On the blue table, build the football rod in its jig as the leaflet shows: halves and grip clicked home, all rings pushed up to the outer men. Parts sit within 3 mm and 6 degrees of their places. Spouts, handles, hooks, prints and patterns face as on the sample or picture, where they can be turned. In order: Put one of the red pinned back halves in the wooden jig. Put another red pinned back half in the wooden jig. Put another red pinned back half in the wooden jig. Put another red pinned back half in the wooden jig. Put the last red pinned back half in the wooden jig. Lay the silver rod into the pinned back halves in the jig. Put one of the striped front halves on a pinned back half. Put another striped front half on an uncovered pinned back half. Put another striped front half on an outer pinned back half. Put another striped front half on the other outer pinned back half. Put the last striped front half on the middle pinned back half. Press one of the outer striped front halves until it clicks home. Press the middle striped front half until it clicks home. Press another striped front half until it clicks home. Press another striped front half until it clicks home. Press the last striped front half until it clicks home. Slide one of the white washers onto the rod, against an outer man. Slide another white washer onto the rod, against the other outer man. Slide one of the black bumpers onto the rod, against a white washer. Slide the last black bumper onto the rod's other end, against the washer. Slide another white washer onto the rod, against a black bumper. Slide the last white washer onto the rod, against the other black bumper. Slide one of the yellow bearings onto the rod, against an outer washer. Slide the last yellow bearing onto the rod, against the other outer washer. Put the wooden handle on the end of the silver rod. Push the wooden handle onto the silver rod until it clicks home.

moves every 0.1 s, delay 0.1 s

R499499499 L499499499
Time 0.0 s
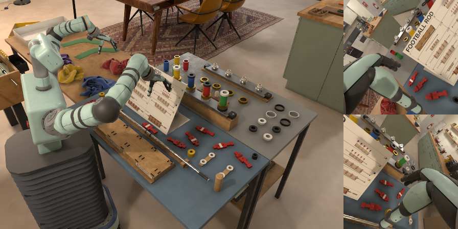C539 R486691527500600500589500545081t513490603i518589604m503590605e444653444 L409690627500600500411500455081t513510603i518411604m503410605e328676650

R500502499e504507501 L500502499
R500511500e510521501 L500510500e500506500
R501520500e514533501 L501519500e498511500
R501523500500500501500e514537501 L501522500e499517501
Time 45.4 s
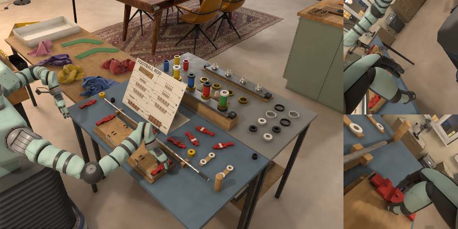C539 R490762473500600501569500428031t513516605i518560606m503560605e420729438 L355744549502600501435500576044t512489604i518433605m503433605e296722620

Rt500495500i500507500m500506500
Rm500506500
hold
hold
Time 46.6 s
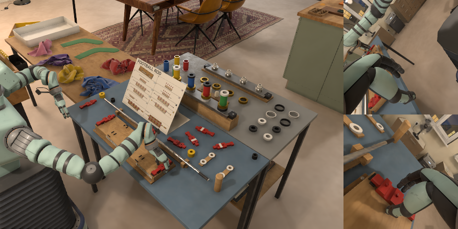C539 R490761473500600500569500428043t513511605i518567606m503567605e420729438 L355744549502600501435500576044t512489604i518433605m503433605e296722620

R497463510500494500500m500506500
R495457518500489500500
R494462525500485500500
R494472529500483500500
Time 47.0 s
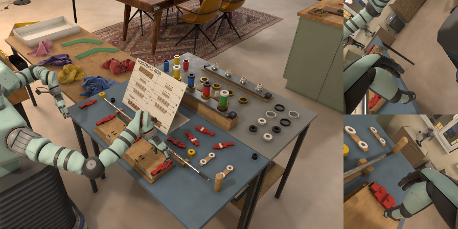C539 R489746479500600501577500436055t513506605i518574606m503573605e421724440 L355744549502600501435500576044t512489604i518433605m503433605e296722620

R494481531500482500500
R493487531500481499500
R493491531500481499500
R493493531501481500500
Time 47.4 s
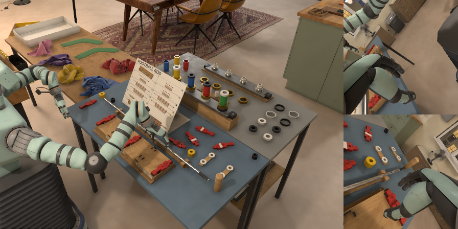C539 R487739492500600500592500461056t513505605i518574606m503573605e423722445 L355744549502600501435500576044t512489604i518433605m503433605e296722620

R493495530501482500500
R494497530500482500500
R494498530500482500500
R494498528500483500500
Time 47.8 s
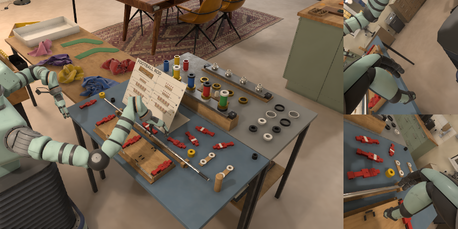C539 R485738506500600500599500488056t513505605i518574606m503573605e424724450 L355744549502600501435500576044t512489604i518433605m503433605e296722620

R494498521501487500500
R496498514501491500500
R497498507
hold
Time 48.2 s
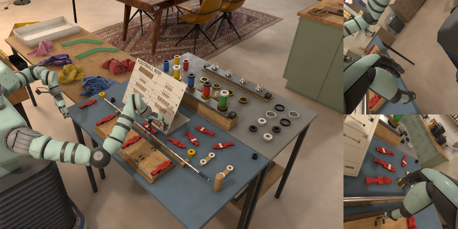C539 R483738515500600500600500505056t513505605i518574606m503573605e424725455 L355744549502600501435500576044t512489604i518433605m503433605e296722620

hold
hold
B500496500
B500486500
B500472500
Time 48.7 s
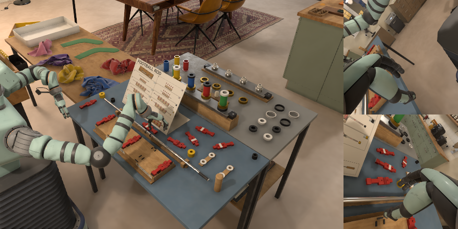C539 R484737514500600500600500505056t513505605i518574606m503573605e425725455 L356744549502600501435500576044t512489604i518433605m503433605e296722620

B500459500
B500449500
B500443500
B500443500
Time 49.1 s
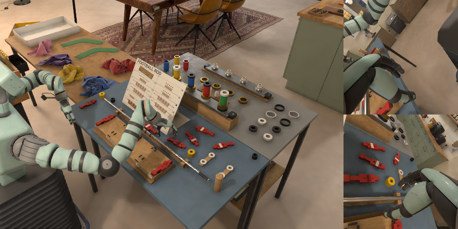C539 R497738500500600501600500505056t513505605i518574606m503573605e436725442 L369744534502600501435500576044t512489604i518433605m503433605e308722608

B500447500
B500454500
B499466500
B499480500
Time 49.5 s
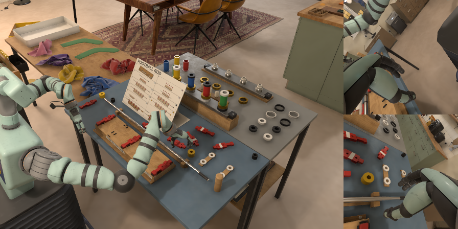C539 R513738483500600501600500505056t513505605i518574606m503573605e452725426 L385744518501600502435500576044t512489604i518433605m503433605e323722591

hold
hold
hold
hold
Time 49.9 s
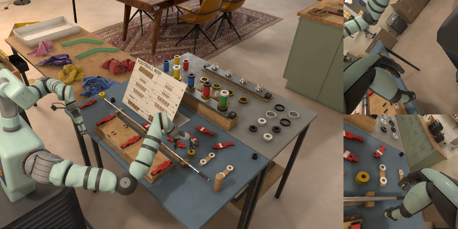C539 R514737482500600500600500505056t513505605i518574606m503573605e456725422 L386744516502600501435500576044t512489604i518433605m503433605e326722587

hold
hold
hold
hold
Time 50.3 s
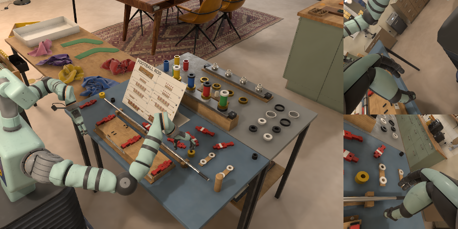C539 R515738481500600501600500505056t513505605i518574606m503573605e456725422 L387744516501600502435500576044t512489604i518433605m503433605e327722587

hold
hold
R498502505500497500500 L497501509t500504500i500496500m500495500
R497506512500493500500 L495503520t500506500i500494500m500493500
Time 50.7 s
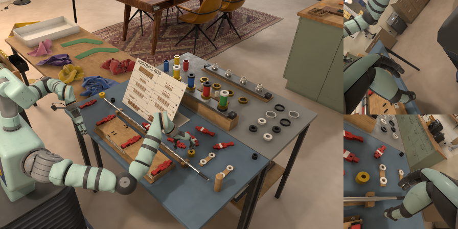C539 R514738482500600501600500506056t513505605i518574606m503573605e456725422 L386744516502600501435500576044t512489604i518433605m503433605e327722587

R495510520500489500500 L492505533500499500500i500494500
R493512525500485499500 L490508542
R493514528500484499500 L489509546500499500500
R493515529500483500500 L489509548
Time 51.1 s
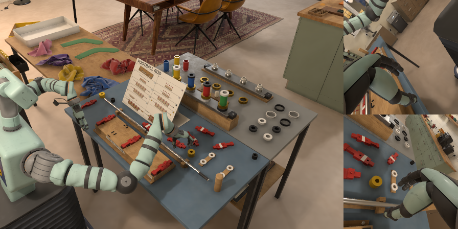C539 R513744491500600500597500524056t513505605i518574606m503573605e455729425 L383747532502600501435500576055t512494604i518427605m503426605e314724590

R493516528501483500500 L490509548500499501500e468507501
R494516528501483500500 L490509548e473507499
R494516527500483500500 L490509548
R494515528500483500500 L490509548501499500500
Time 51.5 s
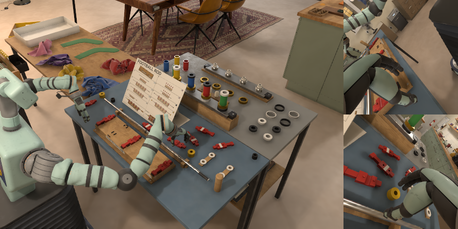C539 R511751504500600500587500549056t513505605i518574606m503573605e454733431 L379752554501600500434501575056t512495604i518426605m503426605e299727591

R494516528500483499500 L489509547
R494516528501483499500 L490509548500499501500
R494515526501484500500 L490509548500499501500
R494513524500486500500 L490509547
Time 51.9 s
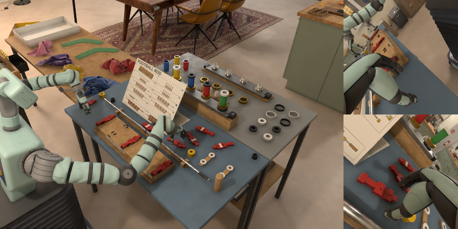C539 R508759517500600500572500569056t513505605i518574606m503573605e453735440 L375756575501600500433501574056t512495604i518426605m503426605e291727590

R495509518500489500500 L490509547501499500500
R497506512501492500500 L490509547501498500500
R498502506 L491508545
L492507541
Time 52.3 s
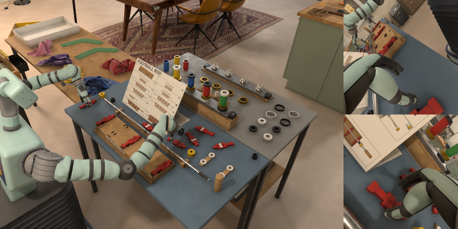C539 R507763524500600500560500580056t513505605i518574606m503573605e452736447 L371761597501600500432501573056t512495604i518426605m503426605e289728590

L494505530501499501500
R499499498500500500500 L496503520
L499501509
L500499502
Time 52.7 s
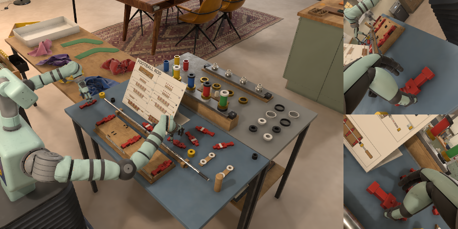C539 R507764524500600500560500580056t513505605i518574606m503573605e451736447 L368764609500600500431501572056t512495604i518426605m503426605e292728590

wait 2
R499498499
hold
R500498499 L500498498
R500498498 L501498497
hold
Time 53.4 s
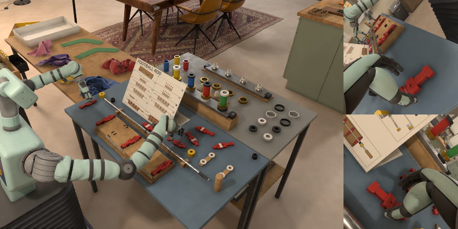C539 R507764524500600500560500580056t513505605i518574606m503573605e452736447 L369764609500600500431500572056t512495604i518426605m503426605e293728590

hold
hold
R500506499t500502499i500497499m500495500 L499506499t500494500i500505500m500505500
R500514498 L499514499499501500500
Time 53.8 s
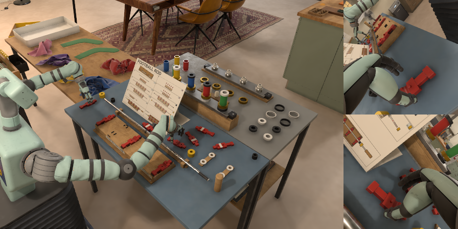C539 R507764524500600500560500580056t513505605i518574606m503573605e452736447 L369764609500600500431500572056t512495604i518427605m503426605e293728590

R500516498t500503500i500496500 L499516499i500505500m500505500
R500514499t500505500i500495500m500495500 L499514499t500495500i500505500m500505500
R499509499t499505500i500494500m500495500 L499508499i500505500m500505500
Rt499505500i500495500m500495500 L499502498t500496500i500505500m500505500
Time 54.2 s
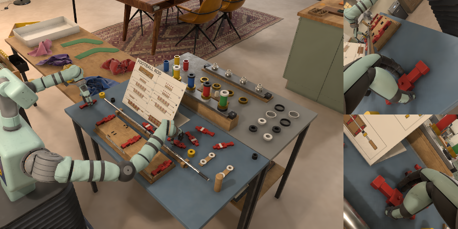C539 R508771524500600500560500580046t513509605i518568605m503567605e451739447 L369771609500600499432501573043t512488605i518433605m503433605e294732589

R499499498t500504500i500495500m500495500 Lt500496500i500505500m500505500
Rt500504500i500495500m500495500 Lt500496500i500505500m500505500
Rt500504500i500495500m500495500 L500499499t500496500i500505500m500505500
Rt500504500i500495500m500495500 Lt500496500i500505500m500506500
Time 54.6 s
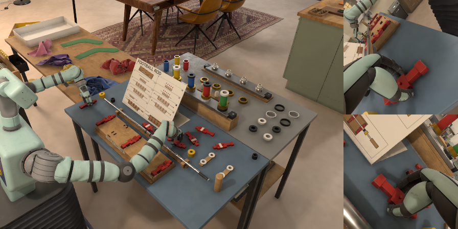C539 R508771524500600500560500580035t513514604i518562605m503561605e450739447 L369771609500600499432500573032t513484605i518439605m503439605e293732589

Rt500504500i500495500m500495500 Lt500496500i500505500m500505500
Rt500505500i500495500m500495500 Lt500499500i500501500m500501500
Rt500500499i500495500m500501500 Lt500494499i500503499m500501499
Rt500504499i500499499m500499499 Lt501489498i500505499m500502499
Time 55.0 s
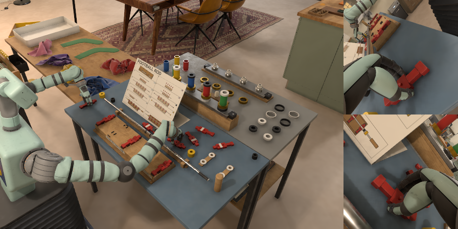C539 R508771524500600500560500580029t513515605i518557606m503557606e450739447 L369771609500600499432500573030t513483605i518442606m503441606e294732589

R499497499t500509499i500497499m500498499 L500497499t501488497i500507498m500503498
R498488499t501513498i500495498m500496499 L500487498
R497476498500498499500 L501475496t501488498i499508498m501505499
R492464494500494500500i500493499m501495499 L506463490
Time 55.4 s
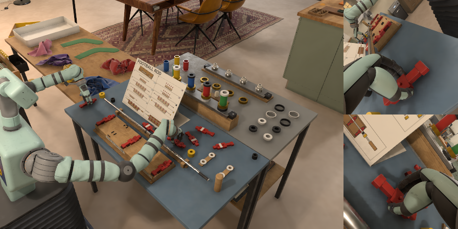C539 R507768524500600500560500580028t513517604i518558605m503558605e451739447 L369768609500600499432500573028t513482604i518442605m503441605e294731590

R487458489500489500500 L512457483
R485463486500485500500 L520460474
R483473486500482501500 L527469466
R482482486500481501500 L532480461
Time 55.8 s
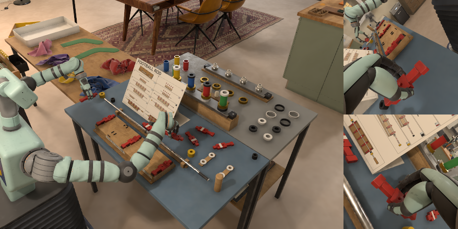C539 R502753520501600500545500589028t513517604i518557606m504557606e453734442 L376752600500600500432500573028t513482605i517442605m504442606e296724591

R481487486500481501500 L534488459500500499500
R482491486500482501500 L534493458
R481493486500481500500 L534496457
R481495485500481500500 L534498457
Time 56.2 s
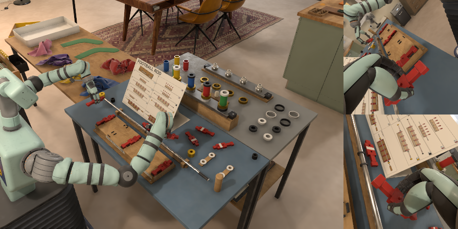C539 R494748514501600500518500598028t513517604i518557606m504557606e454733436 L391748582500600500432500573028t513482605i517442605m504442606e306723591

R482496486500481501500 L534499458
R482498487500482501500 L533499458
R482498487500482501500 L533499458
R483500487500482501500 L533500459
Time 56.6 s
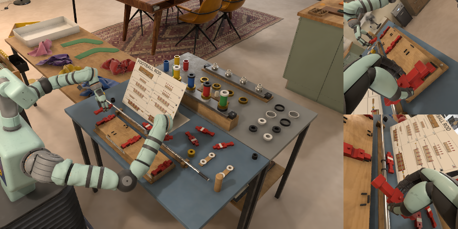C539 R487747508501600500490500600028t513517604i518557606m504557606e454734431 L406748563500600500432500573028t513482605i517442605m504442606e321724588

R483500487500482501500 L531501461
R483500487500483501500 L529505464
R483502488500484500500 L526509467
R483503489500484500500 L522514472
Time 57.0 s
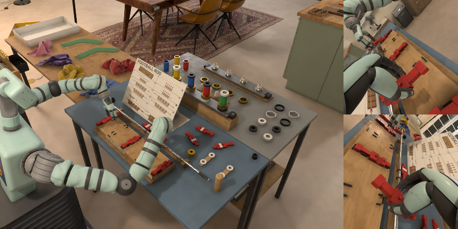C539 R480748503500600501465500594028t513517604i518557606m504557606e454735427 L420750546500600500432500573028t513482605i517442605m504442606e336725582

R484503489499484501500 L518518477
R484505489499485501500 L511520486
R484507490500486500500 L504519494
R485510491500487500500 L500510498
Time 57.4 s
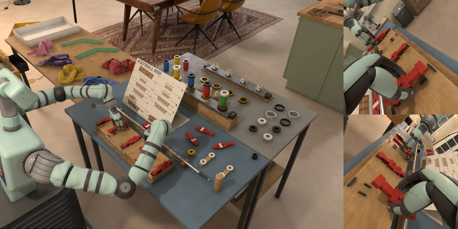C539 R472752497500600501442500581028t513517604i518557606m504557606e453736423 L428759538500600500432500573028t513482605i517442605m504442606e345730575

R487513491500489500500
R490516493500492501500e495513501 L498499500
R493517496500495501500
R496510499
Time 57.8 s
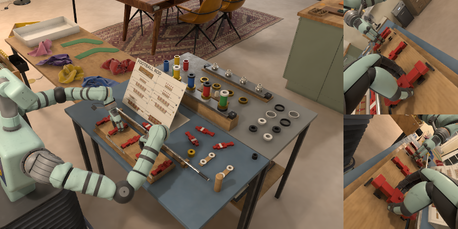C539 R469758495499600501432499573028t513517604i518557606m504557606e452740422 L428760537500600500432500573028t513482605i517442605m504442606e345731575

R498502500
hold
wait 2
Rt502511498i499493498
L498498501
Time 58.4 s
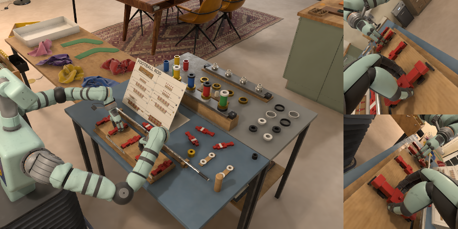C539 R468760495499600501431499573028t513517604i518557606m504557606e451742422 L428760537500600500432500573028t513482605i517442605m504442606e345731575

R498498501
hold
L498499500
hold
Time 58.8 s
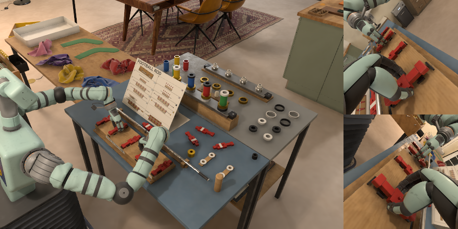C539 R468760495499600501432499573027t514517604i517557605m504557606e451742422 L428760538500600500432500573028t513482605i517442605m504442606e344731575

R499498500500499500500
R499499500505497500500 L497499500499500495500
R500499500509495502500 L497500500497500491500
R500500500509496503500 L497500500496500492500
R499500500506498504500 L497500500496501494500
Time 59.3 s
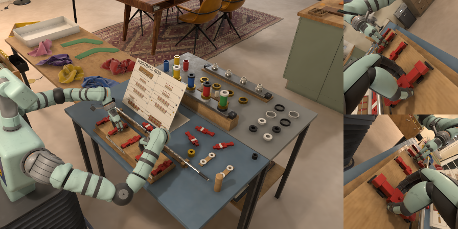C539 R469760495498600507429493570027t514517604i517557605m504557606e450744422 L427760538507600498432506573028t513482605i517442605m504442606e342734576

R498500498 L497500499497500497500
R497499498t499511498i500493498 L497499498498500499500
R498499499499500501500 L498499499
R499499500499500502500 L498500500498500502500
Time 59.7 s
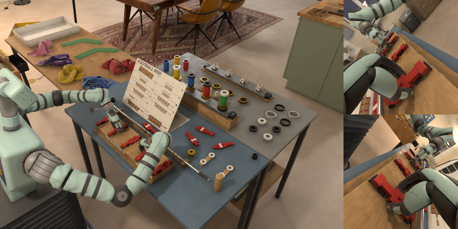C539 R468761495494599513428487568027t514517604i517557605m504557606e449745421 L427761537512599493433513573028t513482605i517442605m504442606e339737577

R499499499499500501500 L497499501
R500498498 L497499502500500501500
R499499499496500496500 L498499501504500503500
R498500501493500493500 L499500499507500506500
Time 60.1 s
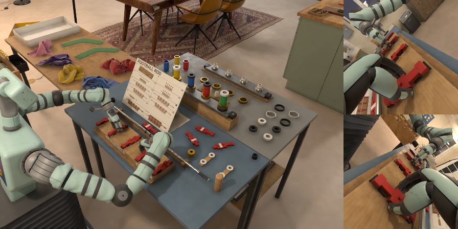C539 R469761495492599511428486568027t513517604i518557605m504557606e449745421 L427761538510599492432513572028t513482605i517442605m504441606e339737577

R498500502493500493500 L500501499507500506500i501509498m499506498
R497501502495500495500 L501501499506500505500
R498500501497500497500 L500500499
Rm500495498 L499499500501500501500
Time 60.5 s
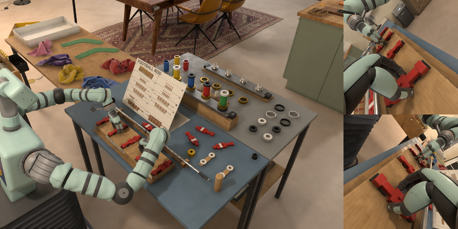C539 R468762495501600502427499569027t513517604i518558605m504557606e450743423 L427762538502600501432501573027t513482605i518442605m503441606e343732576

hold
R498498500
Rt500508499i500494499m500496499 Lt500491498i500506499m500504499
Rt500503500i500498500m500499500 Lt500497500i500502500m500501500
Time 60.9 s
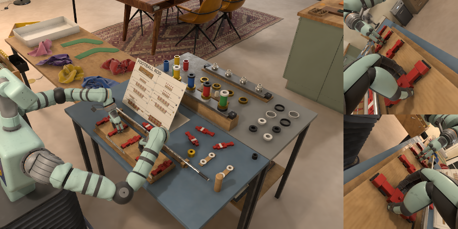C539 R468762495502600501428501569027t513517604i518558605m504557605e451742423 L427762538501600502432499573027t513482605i519442605m503442605e344732575

Rt500499500i500501500m500501500 Lt500501500i500499500m500499500
Rt500499500i500502500m500501500 Lt500501500i500498500m500499500
Rt500499500i500502500m500502500 Lt500502500i500498500m500498500
Rt500498500i500503500m500503500 Lt500502500i500497500m500497500
Rt500495500i500507500m500507500 Lt500505500i500493500m500493500
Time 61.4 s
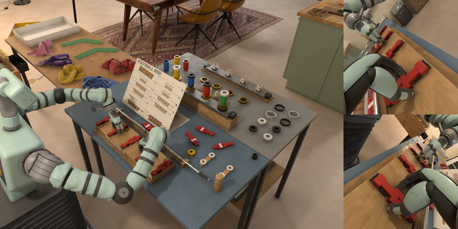C539 R468762495502600501427500569031t513515605i518559605m504559606e451742423 L427762538501600502432499573031t513484605i519441605m503440606e344732575

Ri500507500m500508500 Li499491500m500491500
Rt499497500 Li499491500m501491500
Li499493499m501494499
Lm501496499
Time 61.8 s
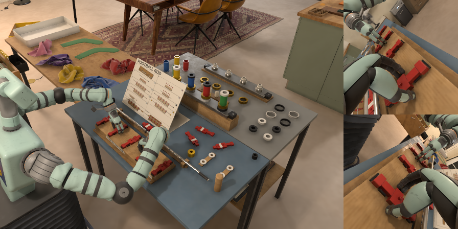C539 R468762495502600501427501569043t513511605i518566605m504566606e451742423 L427762538501600502432499573043t513488605i518433605m503432605e344732575

Rt500501500 Li500499500
Li500502500m500502500
Li500503501m500504501
L498498499t500499499i500501500m500500501
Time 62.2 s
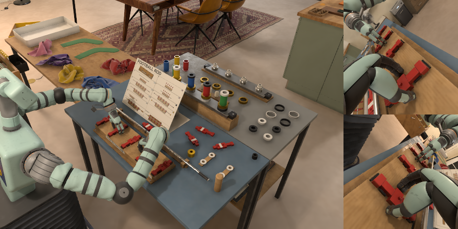C539 R468762495502600501427500569043t513512605i518567605m504567606e451742423 L427762538501600502432499573046t513489605i518430605m504430605e344732575

Lt500494499i500504500m499500500
Lt500490499i500506500m500501500
Lt500501500i500501500
Lm500502500
